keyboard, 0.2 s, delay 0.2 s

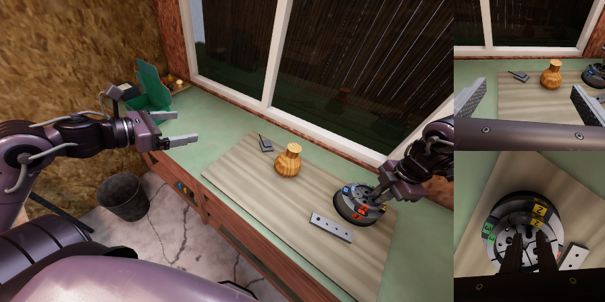R 487 516 274, 0 100 0, -9 0 -100, 16. L -118 295 360, 78 31 54, 58 -4 -81, 110. Base. Camera 632, 0 74 68, 100 0 0

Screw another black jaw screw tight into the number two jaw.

R> a1 f1 q24
